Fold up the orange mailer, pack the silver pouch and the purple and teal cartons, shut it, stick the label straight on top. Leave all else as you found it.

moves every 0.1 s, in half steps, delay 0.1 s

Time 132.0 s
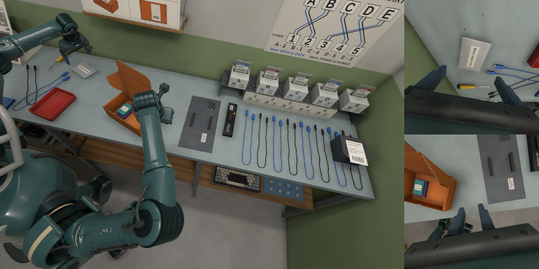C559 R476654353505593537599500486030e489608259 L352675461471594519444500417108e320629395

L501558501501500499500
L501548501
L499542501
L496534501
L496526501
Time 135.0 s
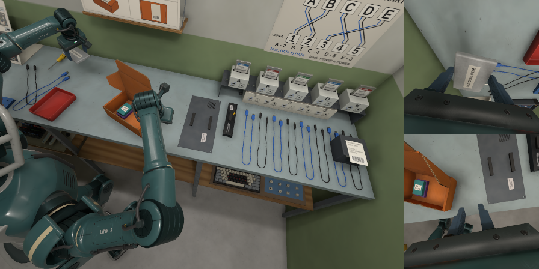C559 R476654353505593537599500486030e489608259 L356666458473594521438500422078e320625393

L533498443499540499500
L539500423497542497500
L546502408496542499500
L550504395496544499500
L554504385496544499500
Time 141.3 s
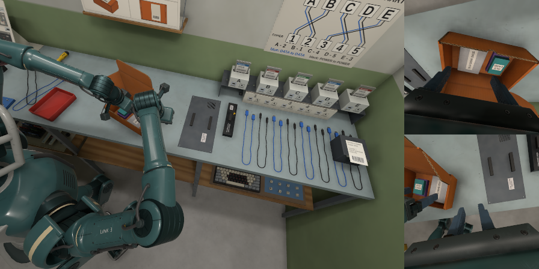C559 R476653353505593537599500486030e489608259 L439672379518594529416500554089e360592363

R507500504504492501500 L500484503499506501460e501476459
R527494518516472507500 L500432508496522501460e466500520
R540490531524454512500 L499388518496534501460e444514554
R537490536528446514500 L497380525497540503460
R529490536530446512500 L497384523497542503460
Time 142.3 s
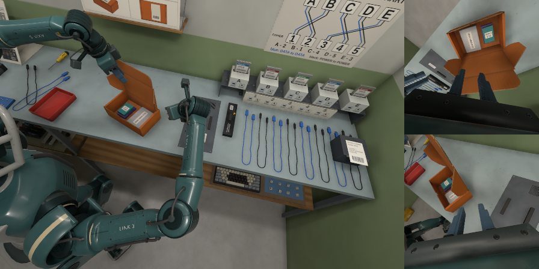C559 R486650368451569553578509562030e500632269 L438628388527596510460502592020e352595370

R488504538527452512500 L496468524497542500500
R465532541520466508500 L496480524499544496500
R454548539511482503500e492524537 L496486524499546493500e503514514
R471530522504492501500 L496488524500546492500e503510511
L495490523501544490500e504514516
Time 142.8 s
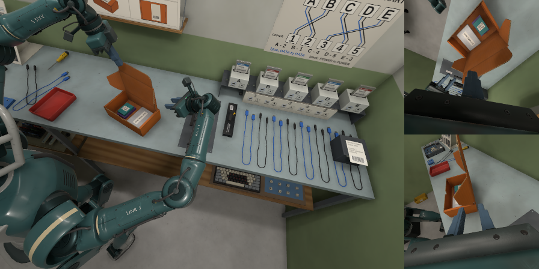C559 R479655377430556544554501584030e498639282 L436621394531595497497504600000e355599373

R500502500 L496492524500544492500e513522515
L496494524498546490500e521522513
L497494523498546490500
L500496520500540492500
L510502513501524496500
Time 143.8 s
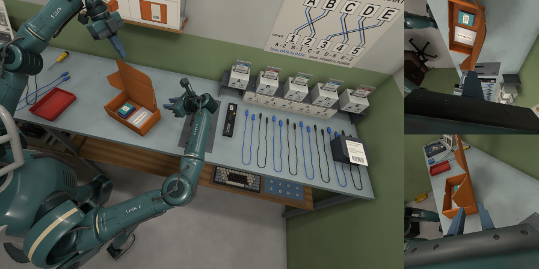C559 R478656378429555544553501585030e498639283 L440620404536591479552500585000e373609372

L510512501497502500500e560524467
L503518500e532512484
R500500500 Le508502497
hold
hold
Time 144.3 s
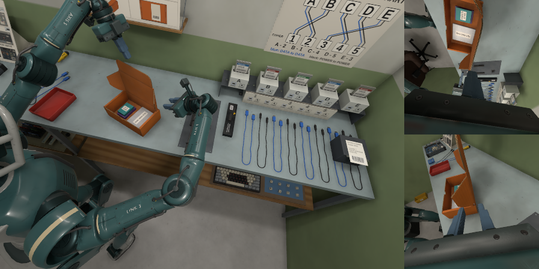C559 R478656378429555544553501585030e498639283 L441621404536591478553500585000e381612368

hold
hold
L503510503e465506541
L504522504e440512564
L499526504e447514554
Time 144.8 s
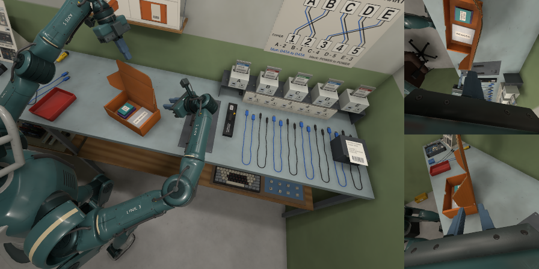C559 R478656378429555544553501585030e498639283 L442623405536591478553499585000e374614375

L500528500e461516540
L501528499e471516530
L500526500
L494518494
L490510485
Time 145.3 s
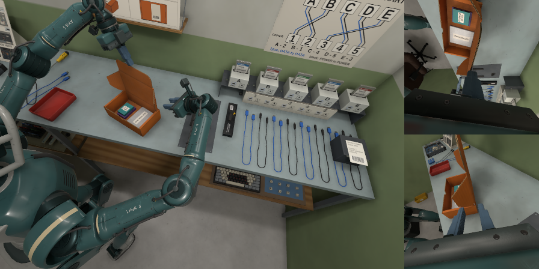C559 R478656378429555544553501585030e498639283 L442630404536591478553499585000e366617383

L487514479
L487520479
L484524476
L481530473
L480538469
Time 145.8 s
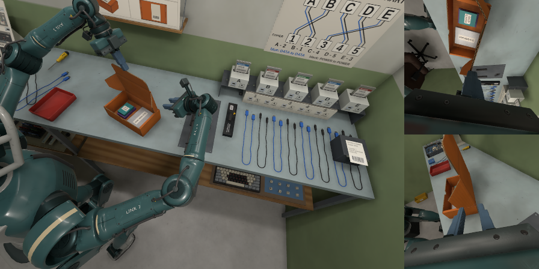C559 R478656378429555544553500585030e498639283 L437632396537590478553499585000e355619388

L480548469
L481562473
L484570479
L489560483
L494562492
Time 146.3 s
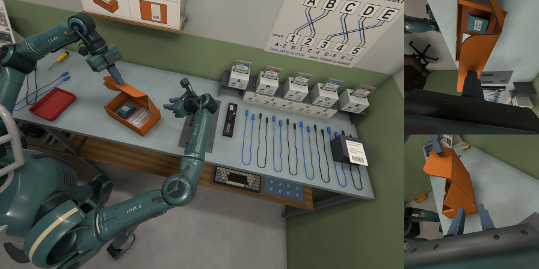C559 R478656378429555544553500585030e498639283 L432644389537590478553500585000e345625394

L500560503
L506554511
L509548517
L510544518
L509526511
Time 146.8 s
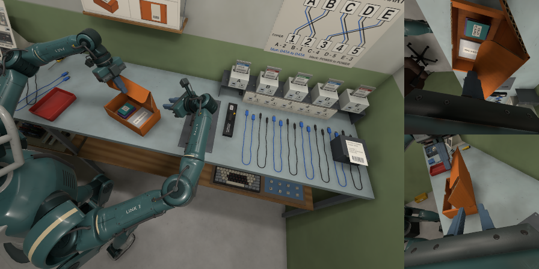C559 R478656378429555544553501585030e498639283 L433656391536591478553500585000e344631396

L504510504
L499486496e499486496
L493460487
L493442487
L497434497
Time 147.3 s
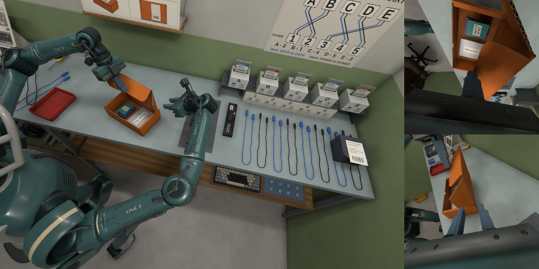C559 R478656378429555544553500585030e498639283 L432650389536591478553500585000e344628395

L501452501
hold
hold
hold
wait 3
L501502501
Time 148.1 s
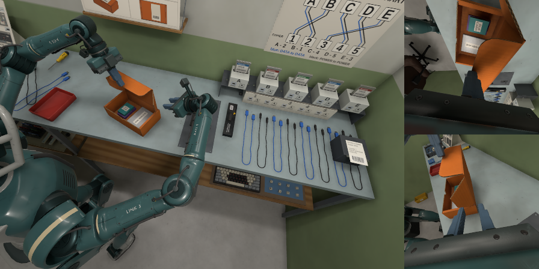C559 R478656378429555544553501585030e498639283 L433644389536591478553500585000e346625393

hold
hold
L472472500499498499528
L442448510499498496500
L427460543496500493500
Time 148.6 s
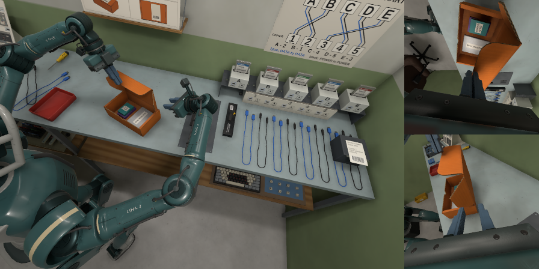C559 R478656378429555544553501585030e498639283 L429640390537590477552500585006e344624393

L424490580493502490500
L429510607491500489500
L435512612490500487500e462524507
L449514598486500478500
L464518577480500466500
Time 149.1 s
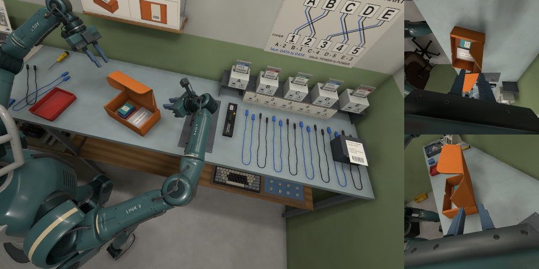C559 R478656378429555544553501585030e498639283 L408639416550581469552500585028e328631396

L477530558474500458500
L488542541473500456500
L510568513481500470500
L528586488493500487500
L522558486
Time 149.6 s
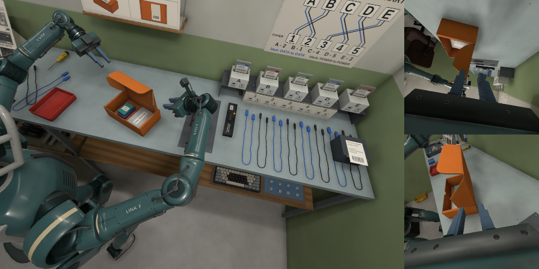C559 R478656378429555544553501585030e498639283 L408654424570556457553500585028e320648398

hold
L499500499500500500500
hold
R497502503501500501500 L503502497499500499500
R477510512509500508500 L518512484493500487500
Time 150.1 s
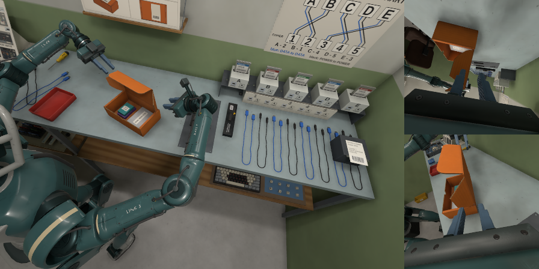C559 R478656378429555544553500585030e498639283 L409656423571556457552500585028e319650398

R458518520514498517500 L532520473490500476500
R455516523514498517500 L534516471491498477500
R459506522511500514500 L531506474493498485500
R466500517507500510500 L528500477
R470500516 L527500481e507496501
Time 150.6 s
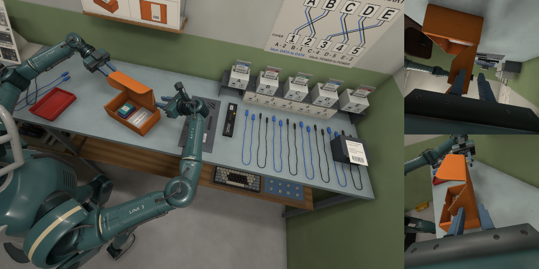C559 R467659384422540548552498585030e498647283 L417659416579541454552498586028e317657398

R470500516500500500497 L527500481
R470502516 L525500483
R470502516 L527500481
R470500516 L527500481
R480500512 L518500487
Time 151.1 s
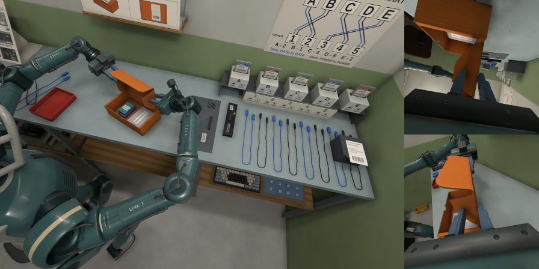C559 R460659388422540548552498585027e497647287 L424659412579541454552498586028e320656399

L507500496
R497500500
hold
hold
R499500507500500500490 L506500503501500499490
R500500511500500500490 L510500504501500499490
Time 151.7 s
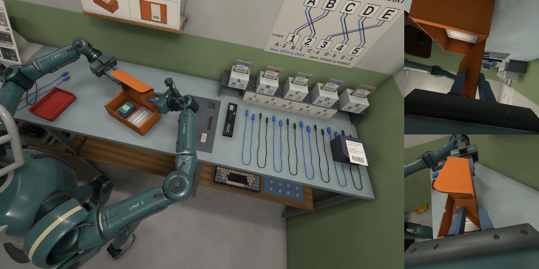C559 R459659389422540548552498585026e497647288 L425659411579541454552497585023e321656399

R500500511500500500490 L509500506500500500490
R499500504501500499491 L506500503501500499491
R496500496513500493492 L500500494510500493493
R490502485524500487495e517502463 L491502486522500486495
R487506476534500480500e521504453 L486506478535500478500
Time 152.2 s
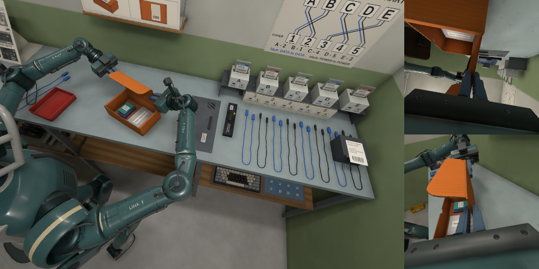C559 R458659389424540552552487585005e498647285 L425659411581540457552487584006e319657398

R484510470542500474500e523512439 L483510475542498474500
R484514470548502471500 L483514472548498471500
R483520469551502468500 L481520470552500467490
R484524470551500468490 L481524470552500467500
R487524473548500471500 L484524476546498470500
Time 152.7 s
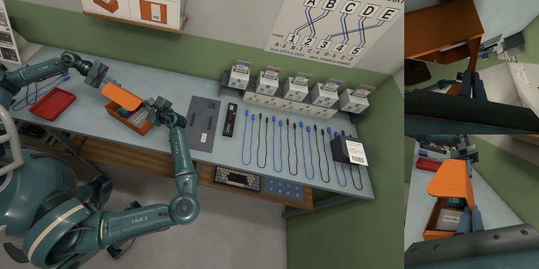C559 R453664381435532569540438567005e503653269 L420664403591532474541437566005e302662393

R491518483532500481500 L490518485529498478500
R496510490520500491500 L496510493515498487500
L499504499506498494500
L499500501
hold
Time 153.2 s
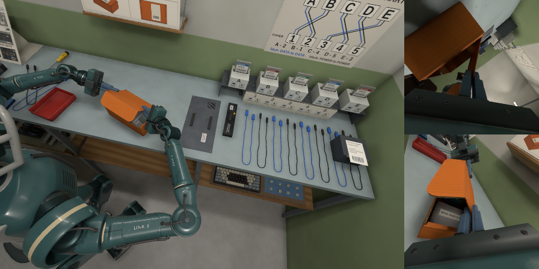C559 R451666378438527574533424555005e503657265 L419667400594527479535424554005e297664390

hold
R507494501492502509540 L499494507492498503540
R517490500483502514540 L494490514482498507540
R537488491479500516538 L482490521480500509540
R552488481476500516500 L469490529480500512500
R561484478470504519500 L452484540476498516500
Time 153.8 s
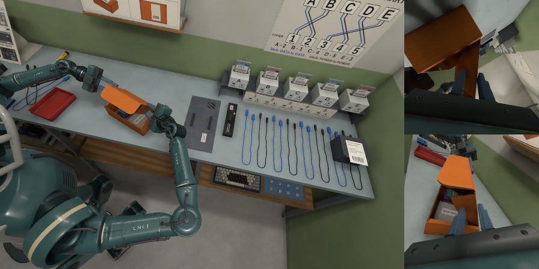C559 R459664376435531570541437566037e504655264 L415664405592531475539434564035e298663390

R562484485463508523500e500470494 L442472544473496521500e491488497
R551498514458514526500 L463456526476492533500e504460507
R540514542456520524500 L493442504482486541500
R539526558454524525500 L510430493485482547500
R536534563455522523500 L514430489485480547500
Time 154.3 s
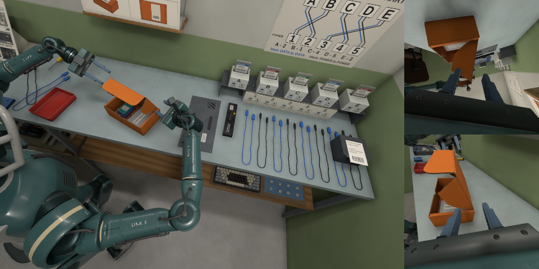C559 R472665382437543564562478575048e502648272 L408651409581553475548464580048e302652393

R525544563465512519500 L518442484485482547500
R511554561476500513500 L522464480488486547500
R481566560489486509500 L535482473491494547500
R454568558499476507500 L551492463492500548500
R444556549504480507500 L567498451493504547500
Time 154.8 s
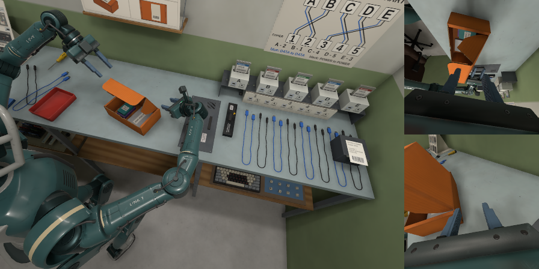C559 R471680399428547551559501581048e491655298 L417642403552581474549496587048e327635397

R445538533506490506500 L580500444493506547500
R455524520504494504500 L590500437495506545500
R463516515504496504500 L594500435495506542500
R475508503504496504500 L565502454496504527500
R483502492 L527502481
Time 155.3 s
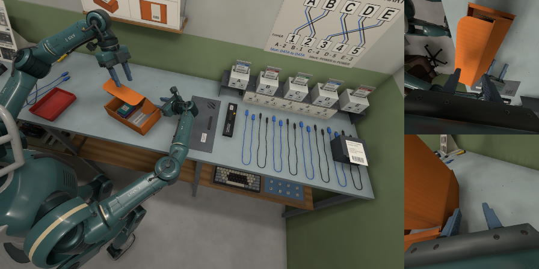C559 R459687404422541548552501585048e486661305 L439642387516593467551521584048e366623386

R491500492 L501500501500500500500
hold
hold
R500500500 L500500500
hold
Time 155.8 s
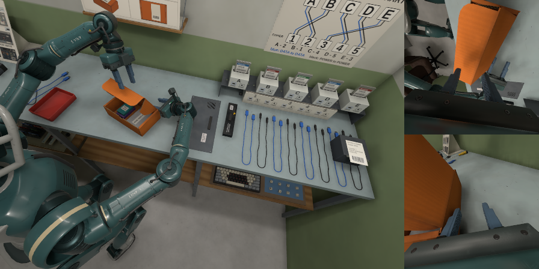C559 R458687403422541548552500585048e487661303 L439642387516593467551521584048e366623386

L504516490501502499500
L510536479501504499500
L510544479500504500500
L507538484
L497528483e486508511
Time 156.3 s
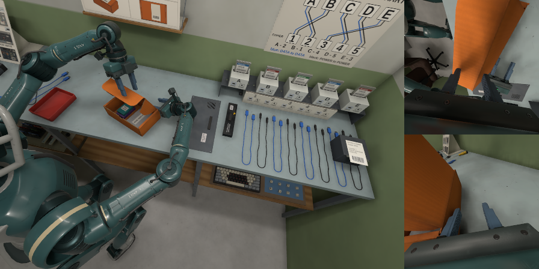C559 R458687403422541548552500585048e487661303 L441650383516593467553520582048e365627388

L490520479
L486518478508500494500
L486522478520500486500
L486522478525500483500
L486526478525500483500
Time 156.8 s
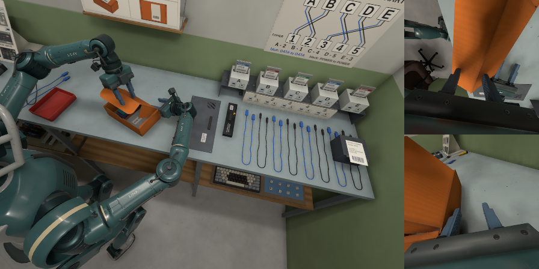C559 R458687403422541548552500585048e487661303 L438655378522595477553508584048e357628392

L487528482525500483500
L489530483527500484500
L497530494521502487500
L507530510511502491500
L512532520508500494500
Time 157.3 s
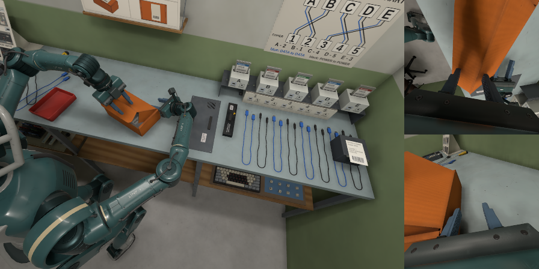C559 R458687403422541548552500585047e487661303 L436664375536593498553481583048e347629395

L513534521510500496500
L509532514514500491500
L503526506520500486500
L497524497521500487500e482496502
L496520493520500488500
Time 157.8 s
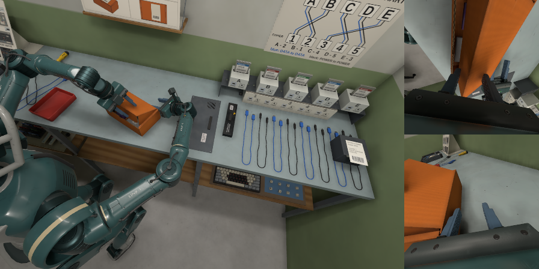C559 R458687403422541548552500585047e487661303 L438671377545588512550463578048e344631396

L490512487511500491500
L487504482501500499500
L490500487
L497500494
hold
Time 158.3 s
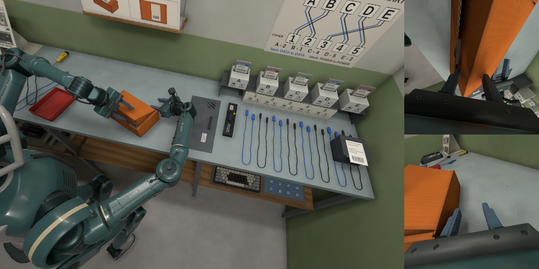C559 R458687403422541548552500585048e487661303 L435672374548586517549458576049e342630396

hold
L493508490486502509500
R504498499 L486514483473506519500
R517490491499506499500 L487516487468504522500
R530478481497514497500e532474461 L493518493468502522500
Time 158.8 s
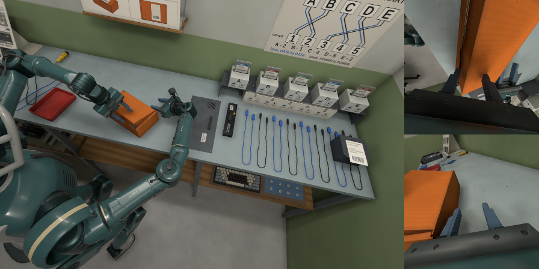C559 R460686402423541549554500584048e488660301 L433674372538592501554477581048e343633396

R522482486497510497500 L497512497480500514500
hold
L500502500499500501500
R500500500
hold
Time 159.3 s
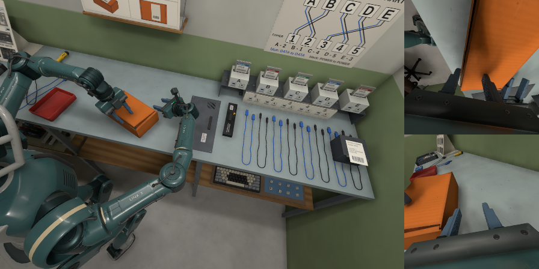C559 R463684401426543552557501582048e491657298 L433676371532594492556488582048e345635397

L500500500
hold
R499504501
R504496499500502497500 L500502500497500503500
R524462487496506490500 L500512500489500509500
R539432474490512485500 L500520500483500511500
R536428463487518485500 L500518500486500509500
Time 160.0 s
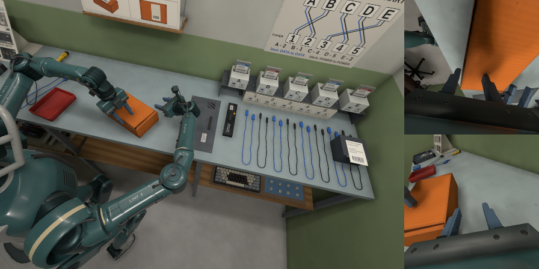C559 R467676398431549554561500579048e494650294 L433678371528595486556496583048e347636397

R525436452487522487500 L500514500493500504500
R512442436487522487500
R505450435489520489500
R501474462493510493500
R500494489
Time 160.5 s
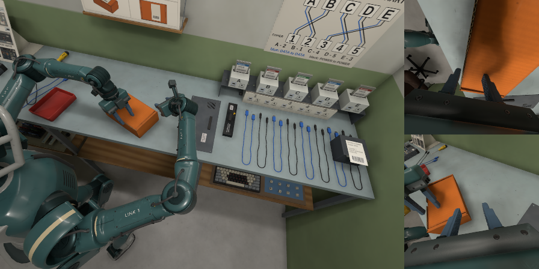C559 R471662383448561559575499567048e499636276 L433679371526595483556499583048e347637397

hold
hold
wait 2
R500502503
hold
hold
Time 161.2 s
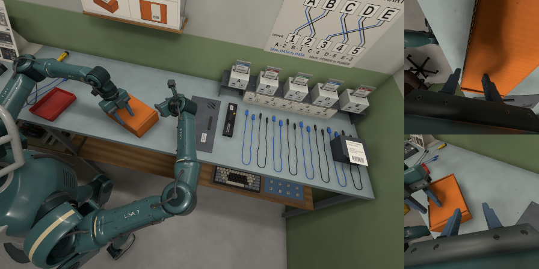C559 R471662383447562559574500567048e499636276 L433679371526595483556499583048e347637397

R514496469486514483500e494454472 L500454500
R526494436473528465500 L500408503501498501500
R532486419470534459500 L499412510518490501500
R533492420468534461500 L499454527537482500500
R535492422467534459500 L498478551547478498500
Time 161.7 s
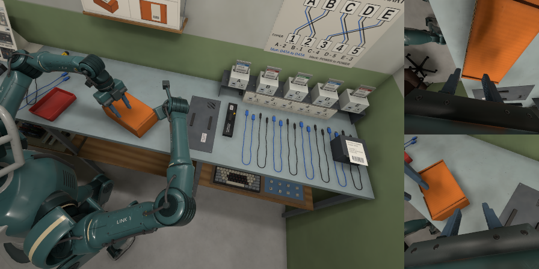C559 R476661370476581553585491551048e495619265 L433664373526596493552492585048e348627394

R530490426468530461500 L491482569549476498500
R519492452480518475500 L487484591551476497500
L486486609551476497500
L483490629551476499500e484482493
Re494494503 L482490633548478500500
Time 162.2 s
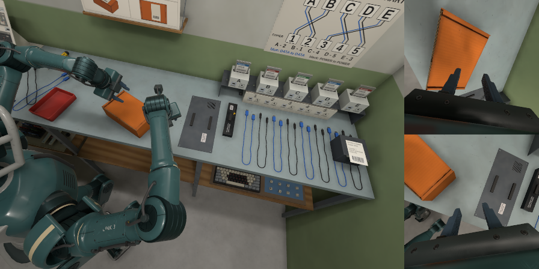C559 R482659357504592540590479538048e491611261 L430660397524587543532451581048e345619391

L487492585531486500500
L495498528
hold
hold
hold
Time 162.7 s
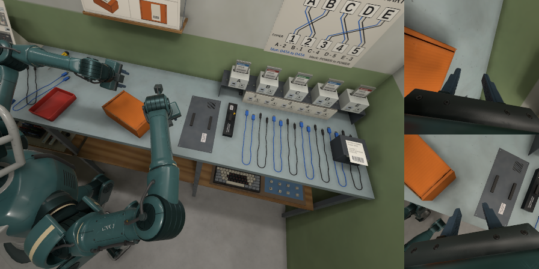C559 R481659357504592540590479538048e490610261 L427659412519577560526437573048e344619391

L500500500
B502498498
B508491491
B515483483
L506502500500500500500 B519480480
B517482483
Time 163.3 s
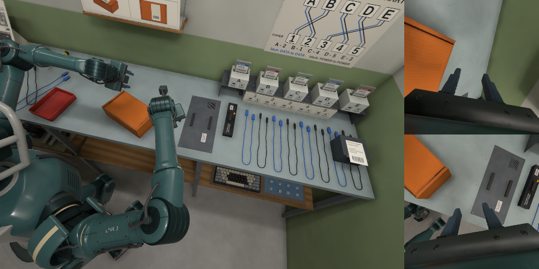C559 R491659354506592539591479535048e497610257 L439658411521577560528437572048e357619393

B509490491
hold
B500501499
B501500499
R503502500 B502498498
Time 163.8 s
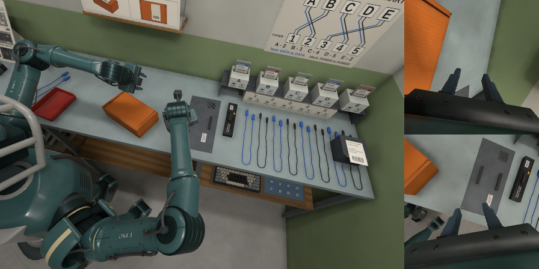C559 R498659352507592539592479532048e501610256 L447659410523577559530437571048e363619394

R501502499500502500500 B502497497
B503496496
B504496496
B505495496
B505495495
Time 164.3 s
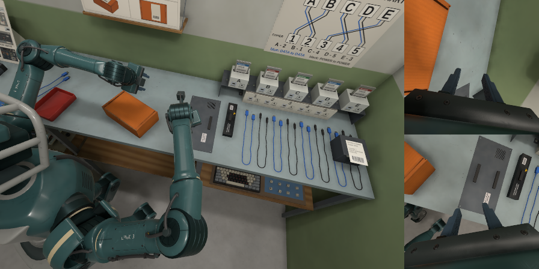C559 R501660351508592539593479531048e503610254 L451659409524577559531437571048e367619394

B505494494
B505494494
B506494494
B507494493
B507493493
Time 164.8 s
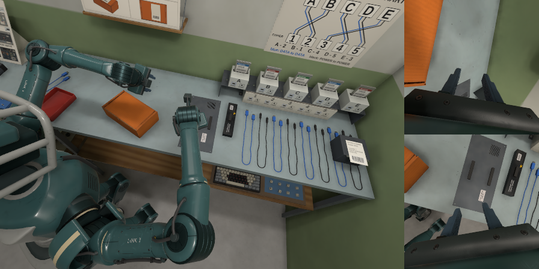C559 R507660348508592539594479529048e506610252 L458659408525577558532437570048e373619395

B507492493
B507492492
B507493492
B507493492
B507492492
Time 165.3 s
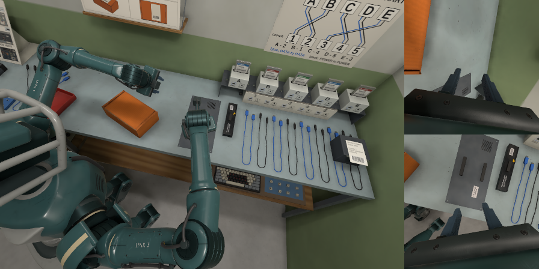C559 R515660345510592539594479526048e512610248 L468659406527577557534437569048e383619395

B507492492
B507492493
B507493493
B507493493
B506493493
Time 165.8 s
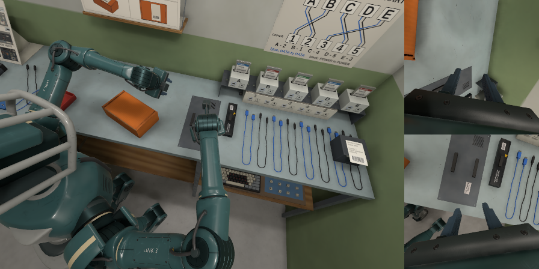C559 R523660341511592538595479523048e516610245 L478659404528577557536437568048e392619396

B506493493
B506494494
B505495494
B505495495
B505495495
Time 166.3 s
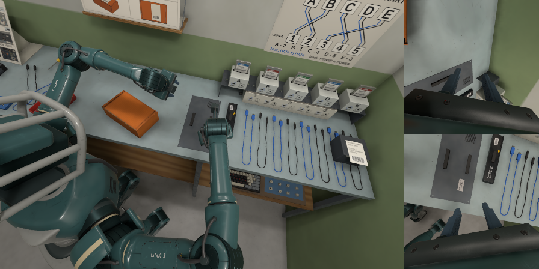C559 R529660338512592538596479520048e520610242 L485659402530577556538437567048e400619396

B504495496
B503496496
B503497497
B502498498
B501499499
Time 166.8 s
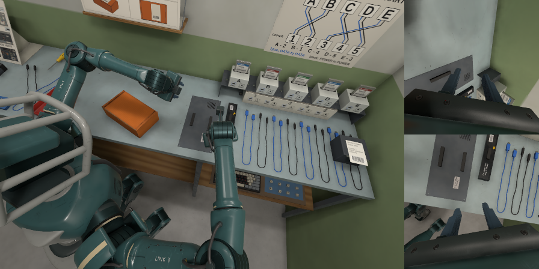C559 R532660336512592538596479519048e522610240 L490659400530577556539437567048e404619396

B501499499
hold
hold
hold
hold
